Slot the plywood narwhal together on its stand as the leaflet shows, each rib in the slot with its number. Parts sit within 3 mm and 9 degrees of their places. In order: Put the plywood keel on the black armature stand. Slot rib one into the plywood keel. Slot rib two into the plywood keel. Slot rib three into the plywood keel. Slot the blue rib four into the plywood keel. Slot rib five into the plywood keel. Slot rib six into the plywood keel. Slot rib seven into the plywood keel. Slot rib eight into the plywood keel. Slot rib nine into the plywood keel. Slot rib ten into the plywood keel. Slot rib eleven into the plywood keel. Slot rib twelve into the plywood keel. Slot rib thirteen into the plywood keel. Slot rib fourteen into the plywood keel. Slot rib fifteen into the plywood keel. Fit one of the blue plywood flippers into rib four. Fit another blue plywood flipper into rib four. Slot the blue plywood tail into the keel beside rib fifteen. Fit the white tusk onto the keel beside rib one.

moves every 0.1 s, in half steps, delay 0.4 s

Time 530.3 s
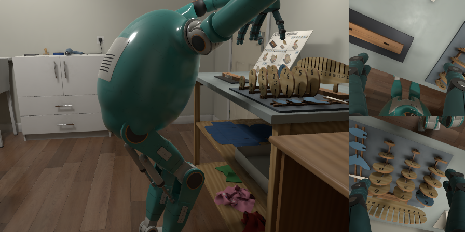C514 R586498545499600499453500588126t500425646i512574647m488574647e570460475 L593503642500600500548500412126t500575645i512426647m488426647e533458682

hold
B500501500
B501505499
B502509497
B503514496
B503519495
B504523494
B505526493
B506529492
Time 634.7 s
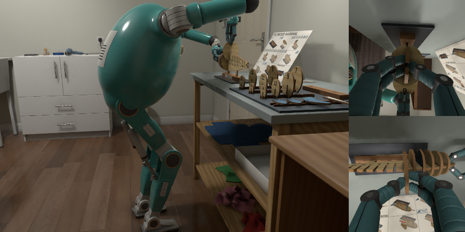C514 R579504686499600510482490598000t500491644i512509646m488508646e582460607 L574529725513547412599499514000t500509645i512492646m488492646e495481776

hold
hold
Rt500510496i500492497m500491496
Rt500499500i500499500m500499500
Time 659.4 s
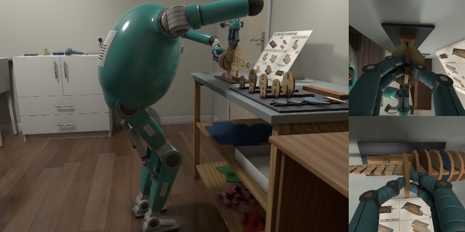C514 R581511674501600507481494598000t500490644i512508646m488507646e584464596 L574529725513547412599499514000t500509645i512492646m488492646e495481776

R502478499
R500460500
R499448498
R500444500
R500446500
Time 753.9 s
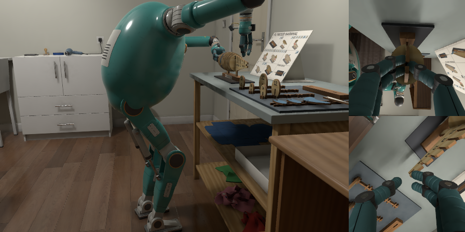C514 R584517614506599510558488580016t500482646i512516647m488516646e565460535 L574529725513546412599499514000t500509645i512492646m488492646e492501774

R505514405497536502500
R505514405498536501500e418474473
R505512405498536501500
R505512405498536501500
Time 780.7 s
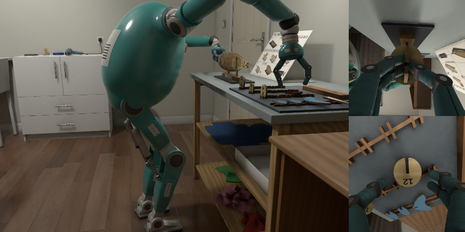C514 R611541537504596474596490475073t500455645i512544647m488544647e547455523 L574529725513546412599499514000t500508645i512491646m488491646e492501774

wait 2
R502512496501498502500
R504526492502498503500
R503532490
R501532492501500502500
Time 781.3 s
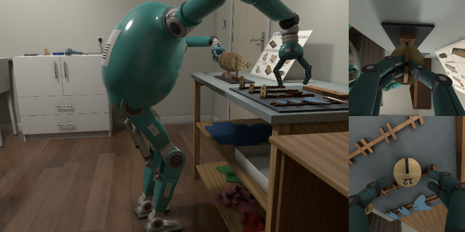C514 R611541537504596474596489475073t500455645i512544647m488544647e547455523 L574529725513546412599499514000t500508645i512491646m488491646e492501774

R500526493
R501518494
hold
R500502500
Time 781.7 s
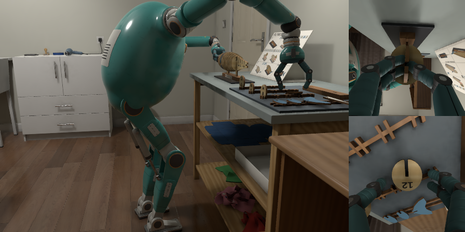C514 R611545536502597475597491476073t500455645i512544647m488544647e548457523 L574529725513546412599499514000t500508645i512491646m488491646e492501774

Rt500504500i500496500m500496500
Rt500505500i500495500m500495500
Rt500505500
Rt500505500i500495500m500495500
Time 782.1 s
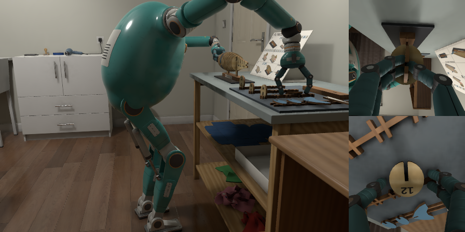C514 R611549535502597475597491476073t500455645i512544647m488544646e549459523 L574529725513546412599499514000t500508645i512491646m488491646e492501774

Rt500505500i500495500m500495500
Rt500505500i500495500m500495500
Rt500505500i500495500m500495500
Rt500499500i500500499m500495500
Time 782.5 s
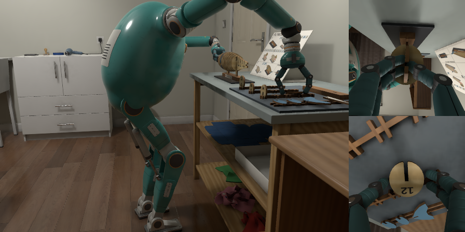C514 R611549535502597475597491476064t500460645i512540647m488542646e549459523 L574529725513546412599499514000t500508645i512491646m488491646e492501774

Rt500499500m500495501
hold
Rm500495500
Rm500495500
Rm500495500
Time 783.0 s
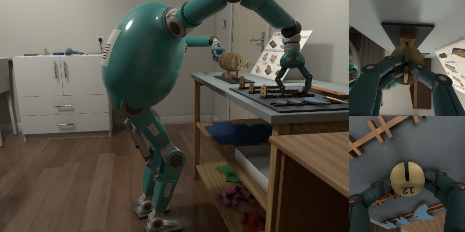C514 R611549535502597475597491476058t500463646i512537647m488539646e549459523 L574529725513546412599499514000t500508645i512491646m488491646e492501774

Rt500504500i500498501m500498500
Rt500511498i500493500m500493499
Rt500518497i500487499m500487498
Rt500518496i500486498m500485498
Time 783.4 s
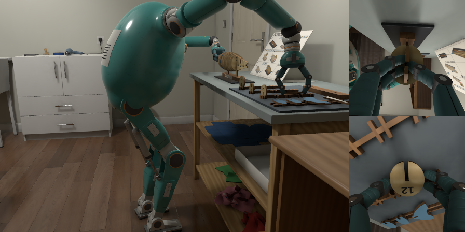C514 R611549535503597475597491476059t500461646i512538646m488537647e549459523 L574529725513546412599499514000t500508645i512491646m488491646e492501774

Rt500518496i500485497m500484497
Rt500518496i500485497m500484497
Rt500516496i500486497m500485497
Ri500487498m500486498
Rt500513497i500490498m500490498
R500504500t500504500i500497500m500497500
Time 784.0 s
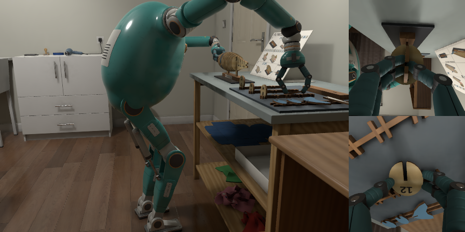C514 R611548535502597475597491476045t500470644i512532646m488532646e549458523 L574529725513546412599499514000t500508645i512491646m488491646e492501774

R498500501t500499500i500501500m500501500
R498498501t500498500i500502500m500502500 Lt500480489i500516492
R498498501t500496500i500503500m500503500
R500496500t500495500i500504500m500504500
R501496502t500486500i500512500m500512500
R501494502i500510500m500510500
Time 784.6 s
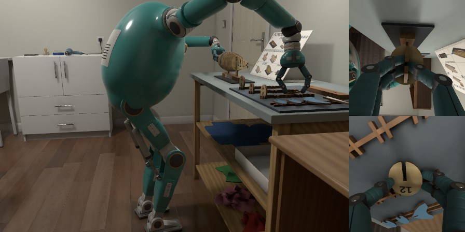C514 R611548535502597475597492476047t500469645i512533646m488533646e549459523 L574529725513546412599499514000t500508645i512491646m488491646e492501774

Rt500490500
Rt500496501i500503500
hold
hold
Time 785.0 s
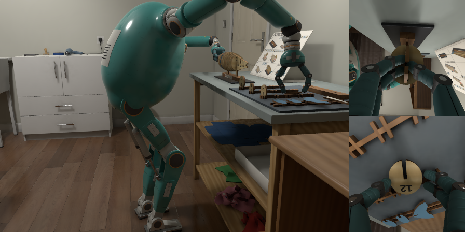C514 R611547536502597475597492476067t500458645i512542646m488542646e549458523 L574529725513546412599499514000t500508645i512491646m488491646e492501774

hold
R498500501501488502500t500501500i500499500m500499500
R498500501501476502500t500504499i500496500m500496500
R497502500500470503500t500500499i500499501m500499501
R497502500501470504500t500501500i500499500
R497502500501472504500i500501500m500501500
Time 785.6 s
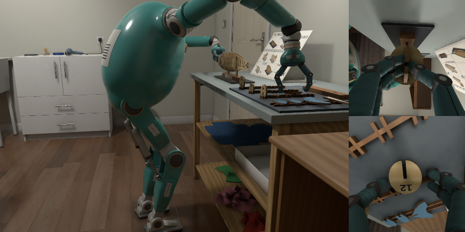C514 R611547536502597475597492476074t500454646i512545646m488545646e549458523 L574529725513546412599499514000t500508645i512491646m488491646e492501774

R497502500502474503500
R500506500501482502500
R500510497
R500510497
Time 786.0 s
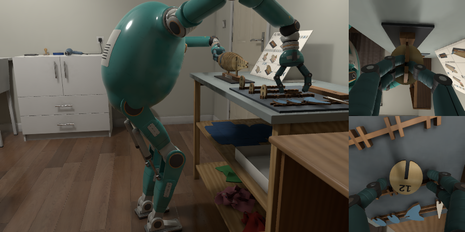C514 R611547536505597477600494496071t500456645i512543647m488543647e547456523 L574529725513546412599499514000t500508645i512491646m488491646e492501774

R502506499
R500504500
hold
hold
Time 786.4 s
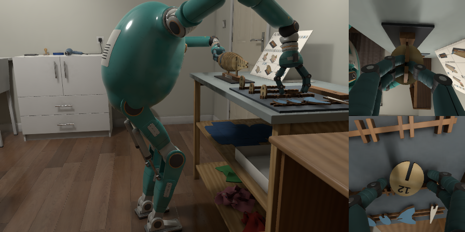C514 R611549535506597478600496509071t500456645i512544646m488543646e547456523 L574529725513546412599499514000t500508645i512491646m488491646e492501774

Rt500504500i500496500m500496500 Lt500481490m500518491
Rt500505500i500495500m500495500
Rt500505500i500495500m500495500
Rt500505500i500495500m500495500
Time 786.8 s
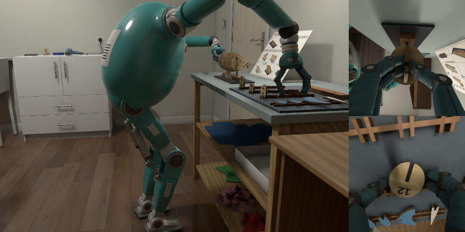C514 R611550535506597478600495509070t500456645i512544646m488543646e547456523 L574529725513546412599499514000t500508645i512491646m488491646e492501774

Rt500505500i500495500m500495500
Rt500505500i500495500m500495500
Rt500499500i500500501m500495500
Rt500506499i500496500m500497500
Rt500512498i500492499m500493499
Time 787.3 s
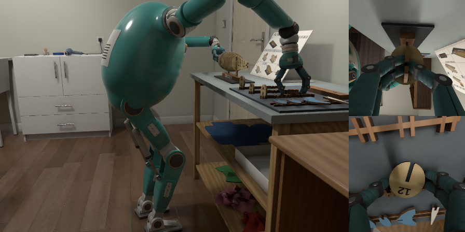C514 R611550535506597478600496509060t500461645i512538646m488537646e547456523 L574529725513546412599499514000t500508645i512491646m488491646e492501774

Rt500518497i500488498m500489499
Ri500488498m500489498
Rt500517497i500487498m500487498
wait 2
R501488502
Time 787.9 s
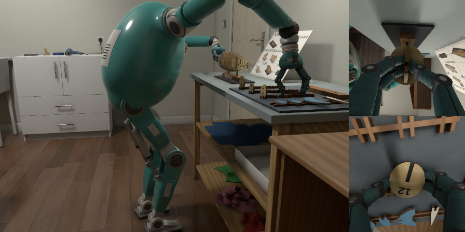C514 R611550535506597478600496509056t500463645i512537647m488535647e547456523 L574529725513546412599499514000t500508645i512491646m488491646e492501774

R502476503500502500500
R509474509502516499500
R516480515503532498500
R521484522505542496500
R526486526505548496500
R527486527506550495500
